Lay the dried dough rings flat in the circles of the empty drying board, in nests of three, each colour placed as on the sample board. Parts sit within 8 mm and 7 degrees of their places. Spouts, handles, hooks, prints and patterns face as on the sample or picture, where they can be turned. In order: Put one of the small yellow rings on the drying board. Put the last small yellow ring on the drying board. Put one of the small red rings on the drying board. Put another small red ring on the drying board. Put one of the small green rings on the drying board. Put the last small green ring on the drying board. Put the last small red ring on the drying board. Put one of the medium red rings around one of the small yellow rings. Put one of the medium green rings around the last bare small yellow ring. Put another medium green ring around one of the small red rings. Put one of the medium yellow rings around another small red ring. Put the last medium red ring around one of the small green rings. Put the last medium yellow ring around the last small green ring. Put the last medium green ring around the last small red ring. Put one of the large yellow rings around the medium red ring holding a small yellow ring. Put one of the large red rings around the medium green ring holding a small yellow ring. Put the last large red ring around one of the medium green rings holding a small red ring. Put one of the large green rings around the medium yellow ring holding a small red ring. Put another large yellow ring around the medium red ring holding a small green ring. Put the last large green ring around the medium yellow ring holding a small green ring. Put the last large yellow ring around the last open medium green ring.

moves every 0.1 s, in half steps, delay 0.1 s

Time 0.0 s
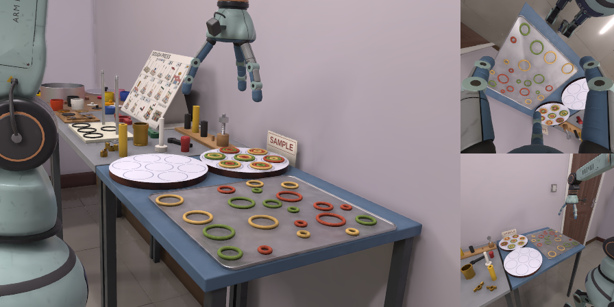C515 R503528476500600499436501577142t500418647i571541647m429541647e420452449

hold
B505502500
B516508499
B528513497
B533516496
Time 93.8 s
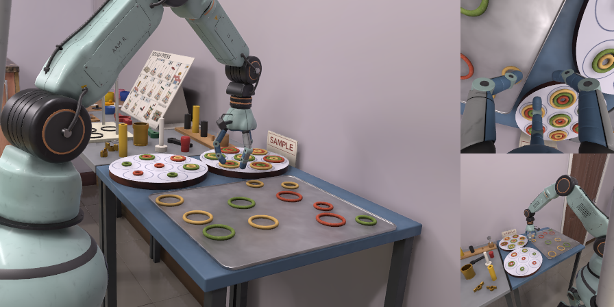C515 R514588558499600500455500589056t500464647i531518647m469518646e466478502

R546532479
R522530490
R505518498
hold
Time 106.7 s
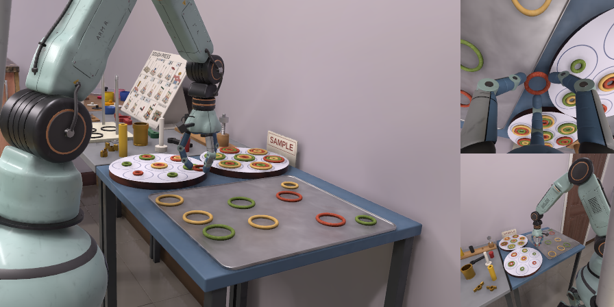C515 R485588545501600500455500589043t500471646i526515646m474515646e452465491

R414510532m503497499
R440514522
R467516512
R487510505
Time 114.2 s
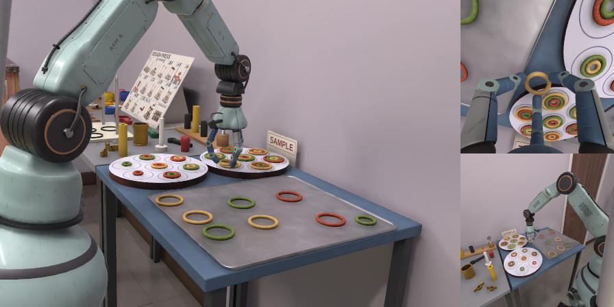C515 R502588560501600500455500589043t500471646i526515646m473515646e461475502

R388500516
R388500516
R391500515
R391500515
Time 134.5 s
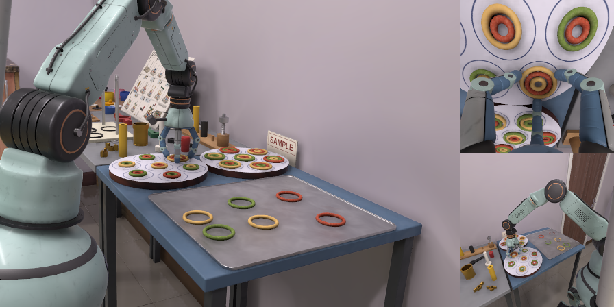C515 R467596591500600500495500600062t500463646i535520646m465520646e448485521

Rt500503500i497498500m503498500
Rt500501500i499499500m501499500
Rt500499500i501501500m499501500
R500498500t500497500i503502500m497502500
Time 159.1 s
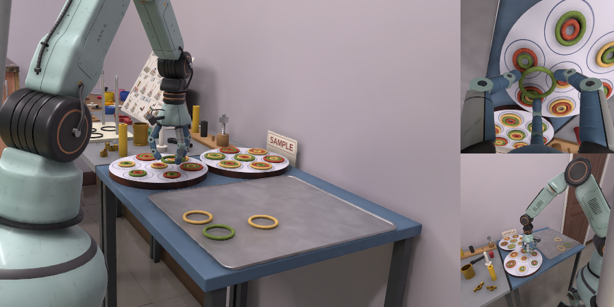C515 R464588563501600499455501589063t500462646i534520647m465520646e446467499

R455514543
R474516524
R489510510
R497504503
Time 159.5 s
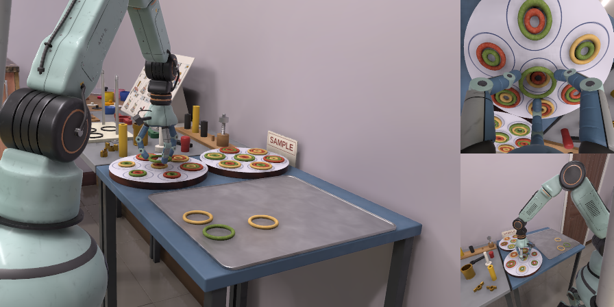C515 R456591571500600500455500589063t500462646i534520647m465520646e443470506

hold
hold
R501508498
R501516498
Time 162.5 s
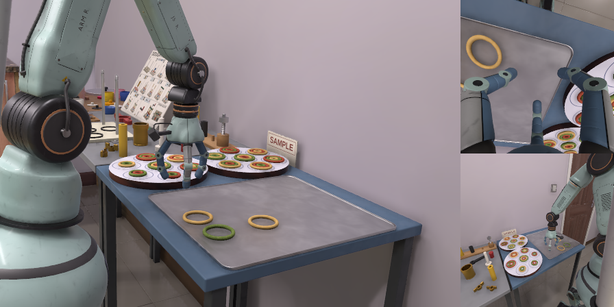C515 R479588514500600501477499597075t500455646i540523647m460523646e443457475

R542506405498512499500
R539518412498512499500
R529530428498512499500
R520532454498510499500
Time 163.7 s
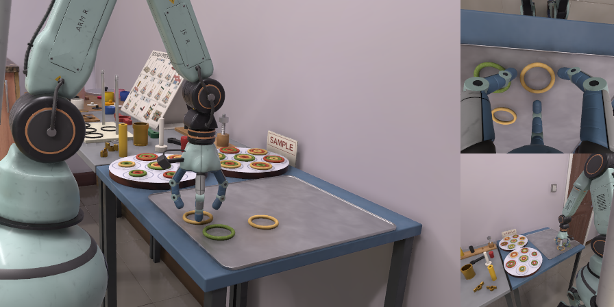C515 R489597490500600500491500600075t500455646i540523647m460523646e449458472

R500518500
hold
R500502500
hold
hold
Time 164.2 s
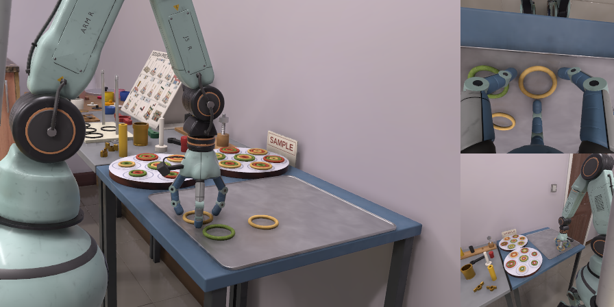C515 R489600490500600500491500600075t500455646i540523647m460523646e453459474

Rt500505500i496497500m504498500
hold
Rt500505500i496498500m504498500
Rt500505500i495498500m504498500
Rt500505500i495498500m504498500
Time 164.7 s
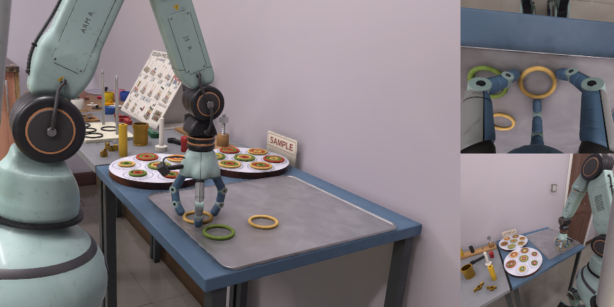C515 R489600490500600500491500600067t500460647i537521647m463521646e453459474

Rt500501500m504498500
Rt500502499i496497499
Rt500503499m504498499
hold
R500500500
hold
R500498500
R500490500m503498500
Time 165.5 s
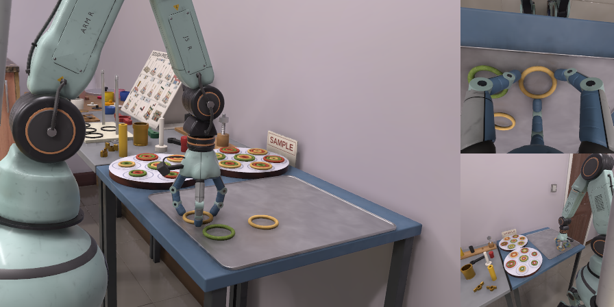C515 R489600490500600500491500600064t500461646i535520647m465520646e453459474

R500480500
R495466511
R487450534
R480450561
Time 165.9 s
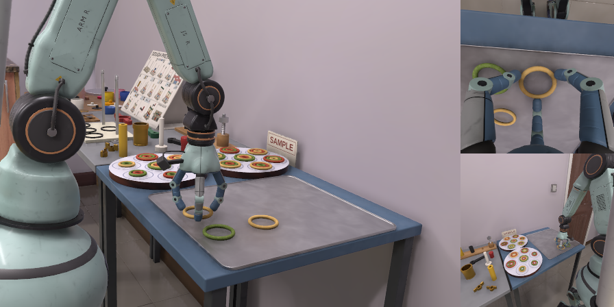C515 R489595491500600500491500600064t500461646i535520647m465520647e449458472

R470466583
R467484595
R466496598
R465500600
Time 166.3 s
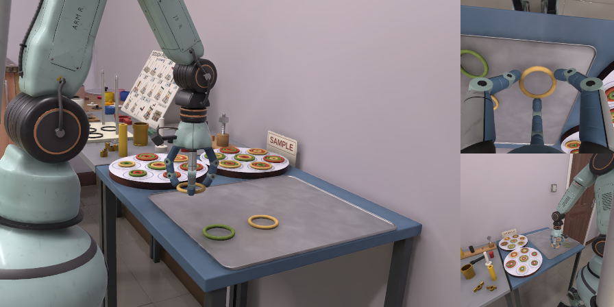C515 R483587507500600499491501600063t500462646i535520647m465520647e442456472

R464502602
R463502604
R464502602
R466504598
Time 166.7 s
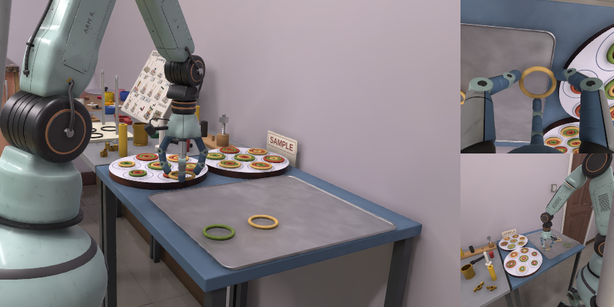C515 R475587529500600499491501600063t500462646i535520646m465520647e444459481

R468510593
R475514572
R485516544
R493514521
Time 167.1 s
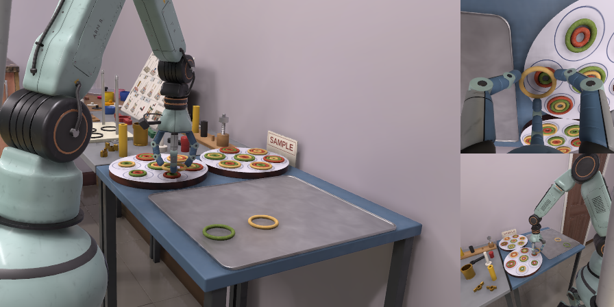C515 R468589548500600499491501600063t500462646i535520646m465520647e446463492

R499508508
hold
hold
hold
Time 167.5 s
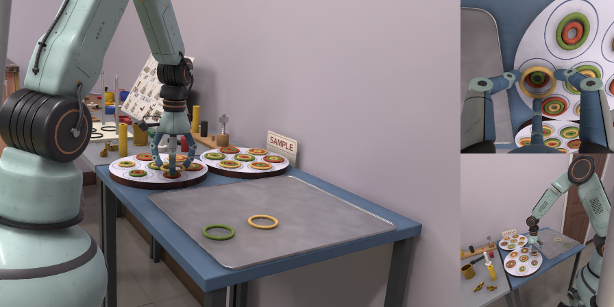C515 R468591551500600500491500600063t500462646i535520646m465520647e446465495

R499508497
R497516497
R497518497
R498516499
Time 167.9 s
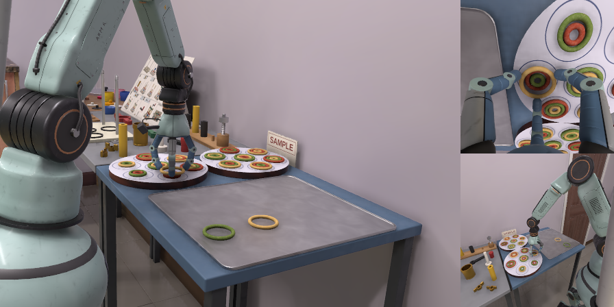C515 R467593551500600500491500600063t500462646i535520646m465520647e447465496

R500514500
R500510500
Ri496499500m504497499
hold
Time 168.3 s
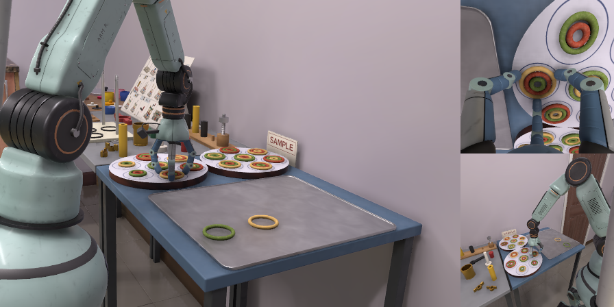C515 R467596551500600500491500600063t500462646i535520646m465520647e447466497

hold
R500500500t500501500i498499500m502499500
Rt500501500i500499500m500501500
Rt500498500i502501500m498501500
R500498500t500496500i504502500m496502500
R500488500t500493500i505503500m495503500
R502476495i503502500m497502500
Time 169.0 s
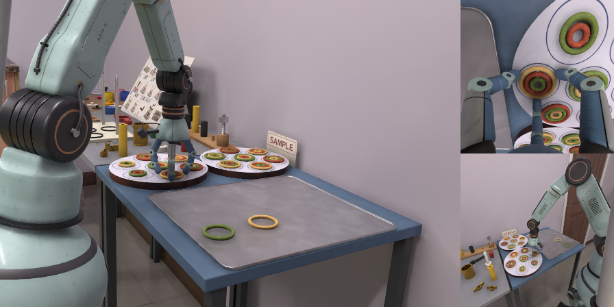C515 R467595551500600500491500600068t500459646i537521647m463521647e447466497

R513466471
R525466443
R534476423
R539488410
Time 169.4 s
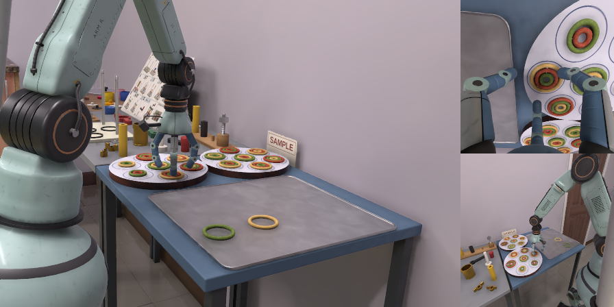C515 R470589544500600500491500600076t500454646i539523647m460523647e446462490

R541498407
R541500407
R539500406
R539500406
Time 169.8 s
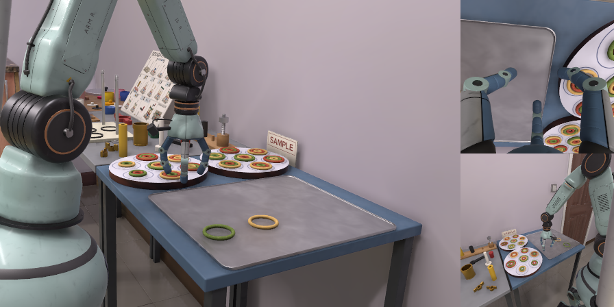C515 R479588524500600501491499600076t500454646i539523647m460523647e445458479

R543500403
R543500403
R542502405
R542502405
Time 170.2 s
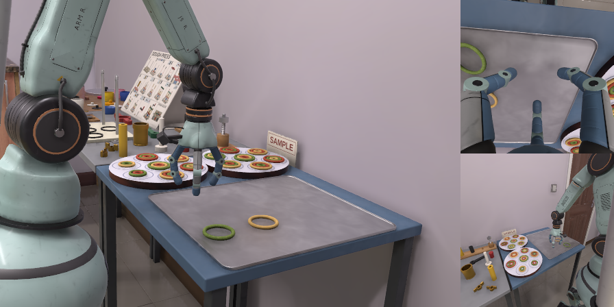C515 R488587503499600501491499600076t500454646i539523647m460523647e444456472

R541504407
R543508407
R540518415
R534530428
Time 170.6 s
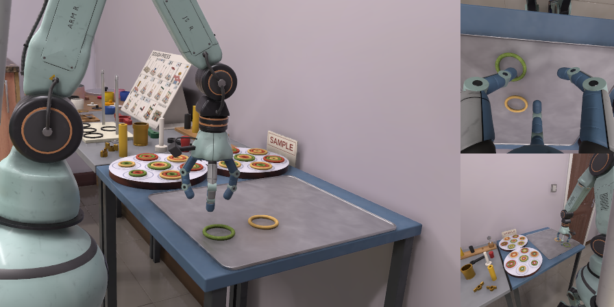C515 R496588483499600501491499600076t500454646i539523647m460523647e446456468

R522532455
R511528481
R502516495
hold
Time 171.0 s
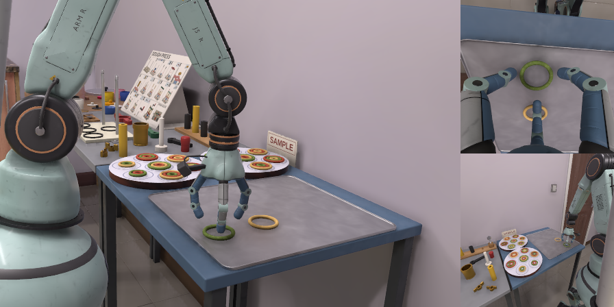C515 R501594472499600500491500600076t500454646i539523647m460523647e454459467

hold
R500512500
R500522500
R500524500
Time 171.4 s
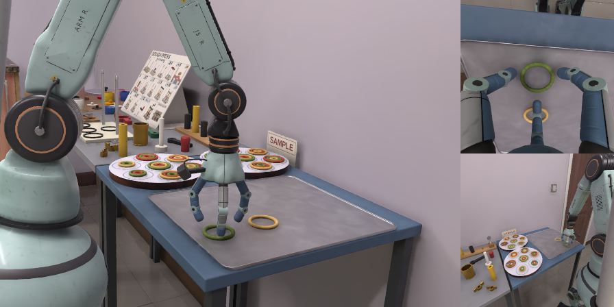C515 R501596472500600500491500600076t500454646i539523647m460523647e455459468

R500518500
R500508500
hold
R500502500
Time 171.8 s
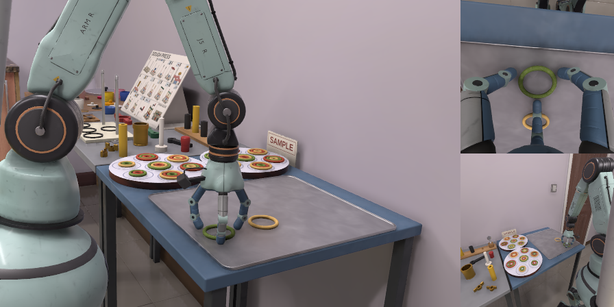C515 R501600472500600500491500600076t500454646i540523647m460523646e459461468

hold
Rt500505500i496497500m504498500
hold
Rt500505500i495498500m504498500
Rt500505500i495498500m504498500
Rt500505500i495498500m504498500
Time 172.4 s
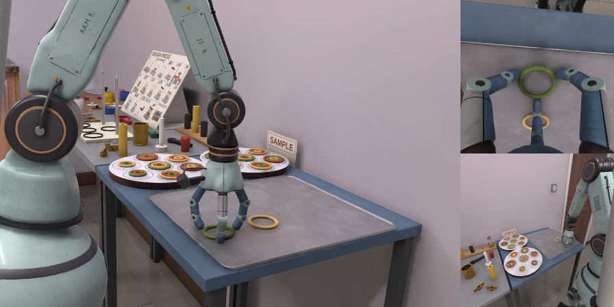C515 R501600472500600500491500600069t500459647i537521647m463521646e459461468

Rt500505500i495497500m504498500
Rt500502500i497498500m503498500
Rt500503499i495497499m505497499
hold
R500500500
Rm504498499
hold
R500496500
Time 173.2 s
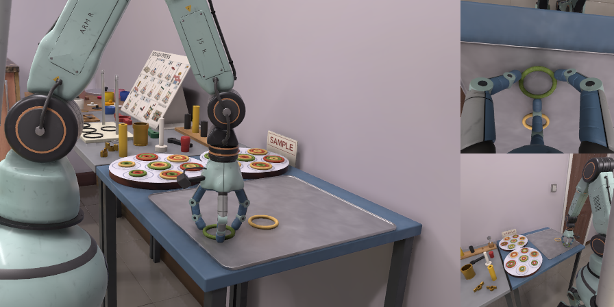C515 R501600472500600500491500600063t500462646i535520647m465520646e459461468

R500486500
R498474504
R488456519
R472446538
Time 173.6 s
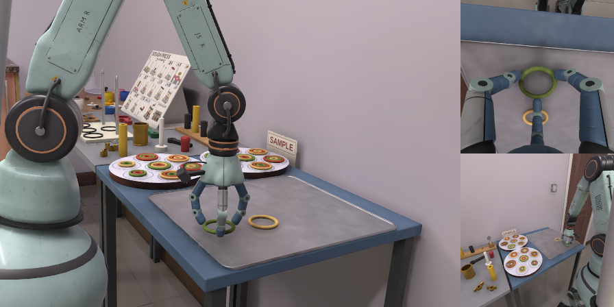C515 R501596473500600500491500600063t500462646i535520647m465520646e456460468

R456456561
R445476576
R442490584
R442498584
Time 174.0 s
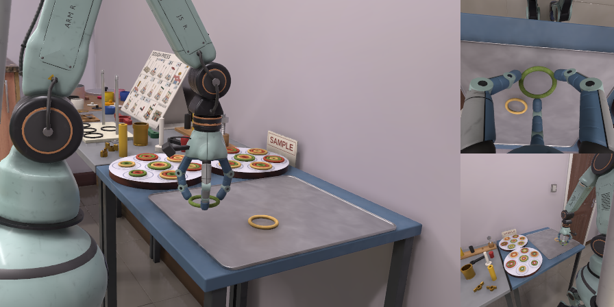C515 R491588487500600499491501600063t500462646i535520647m465520646e443455468

R439502585
R438502586
R441500585
R438500586
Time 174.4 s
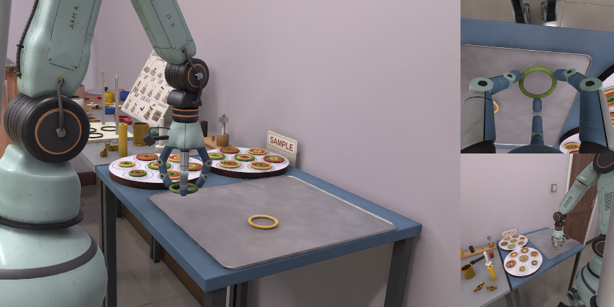C515 R478587505501600499491501600063t500462646i534520647m465520646e440455470

R438502586
R439502589
R439502589
R439500589
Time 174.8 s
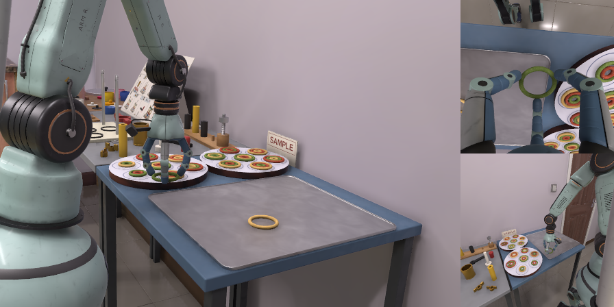C515 R465587524501600499491501600063t500462646i534520647m465520646e440456475

R440500587
R437502588
R437502588
R440502587
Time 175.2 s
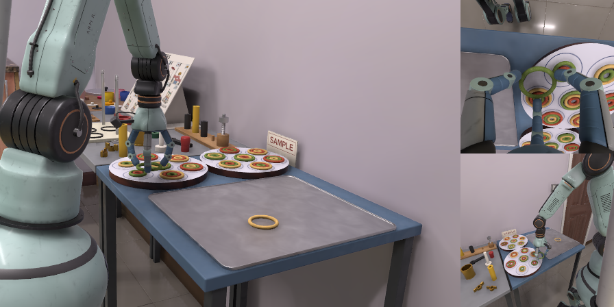C515 R452587543501600499491501600063t500462646i534520647m465520646e439459485

R440502587
R440504587
R442506584
R450510574
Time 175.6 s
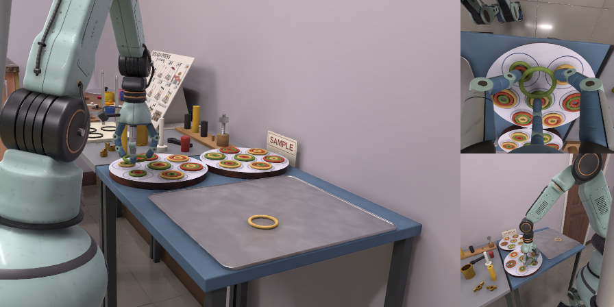C515 R439588561500600500491500600063t500462646i534520647m465520646e437463497

R467514551
R482516527
R492510509
hold
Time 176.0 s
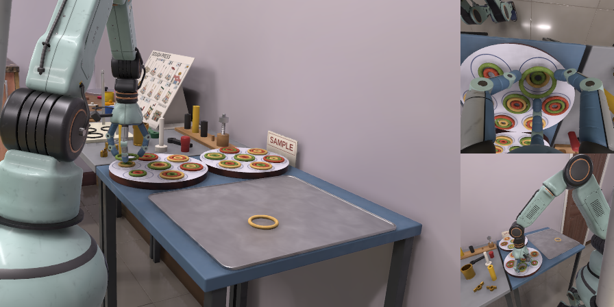C515 R432591571500600500491500600063t500462646i534520647m465520646e434468506

hold
hold
R500510500
R501518498
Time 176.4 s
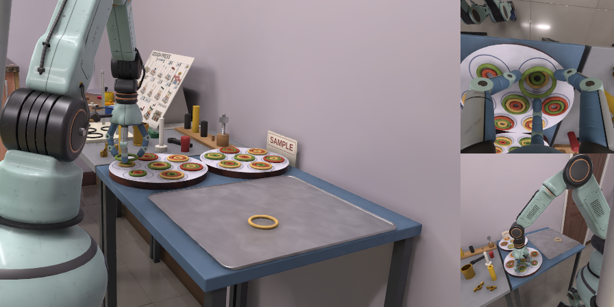C515 R432591571500600500491500600063t500462646i534520647m465520646e434469506

R503518499
R502514501
R500512500
R498510499
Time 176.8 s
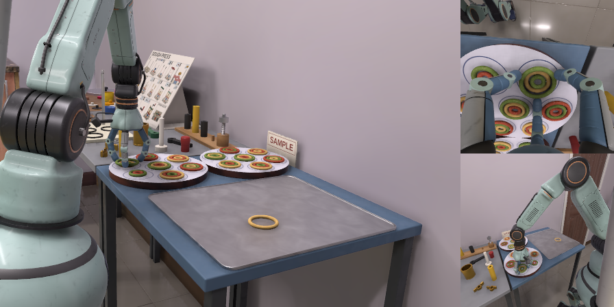C515 R432595571500600500491500600063t500462646i534520647m465520646e434470508

R500506500
hold
hold
hold
Rt500501500i498499500m501499500
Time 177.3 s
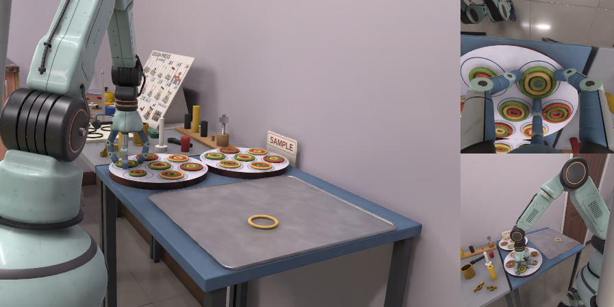C515 R432596571500600500491500600063t500462646i534520647m465520646e434471509

Rt500501500i499500500m501500500
R500498500t500498500i502501500m498501500
R500496500t500496500i504502500m496502500
R500488500t500493500i506503500m494503500
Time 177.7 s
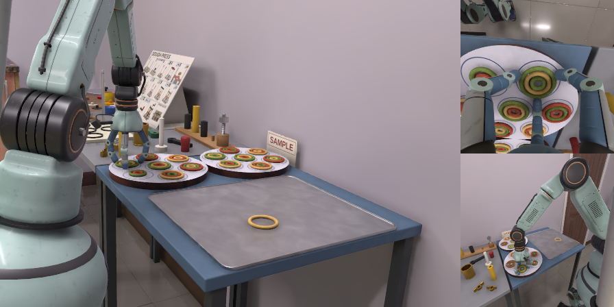C515 R432595571500600500491500600066t500461647i536521647m464521646e434470509

R504476495i504502500m497502500
R525466478
R548466455
R568476440
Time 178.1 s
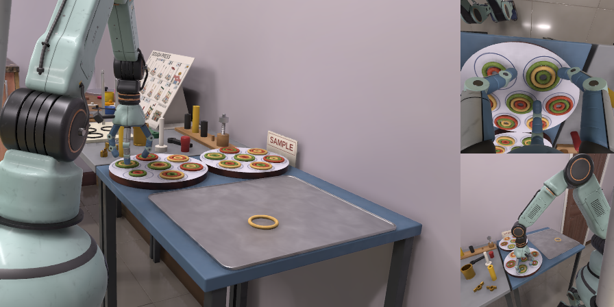C515 R436590567500600500491500600075t500455647i540523647m460523646e435468505

R576490431
R580498428
R581498431
R581500429
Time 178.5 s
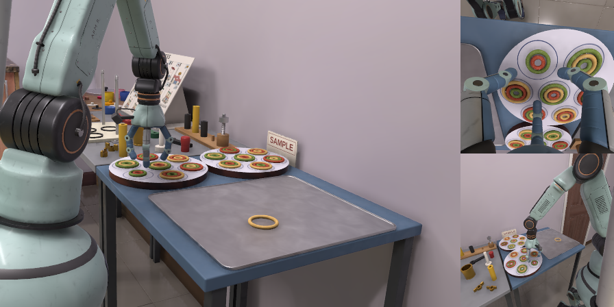C515 R452588553500600501491499600076t500454647i540523647m460523646e440463494

R580500428
R581500429
R581500431
R581500429
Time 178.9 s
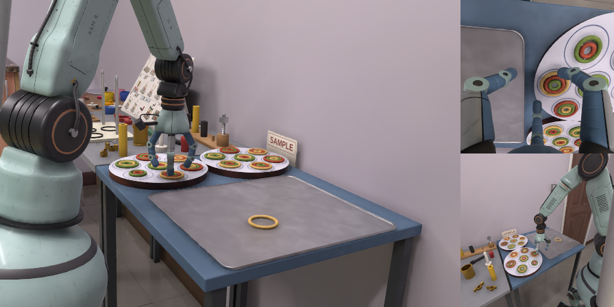C515 R470588537499600501491499600076t500454647i540523647m460523646e444460485

R581500429
R581500429
R581500429
R583500429
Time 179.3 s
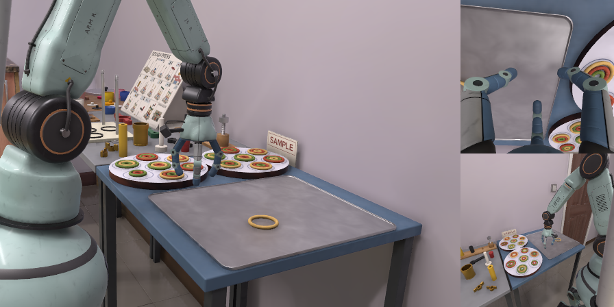C515 R488587521499600501491499600076t500454647i540523647m460523646e447459480

R581502429
R584500428
R583500429
R581504431
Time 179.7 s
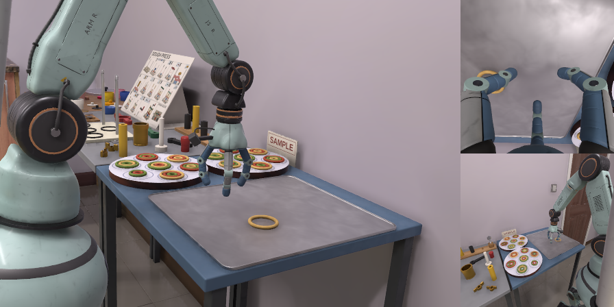C515 R505587506499600500491499600076t500454647i540523647m460523646e453460476

R581508429
R575520434
R563530447
R540532467
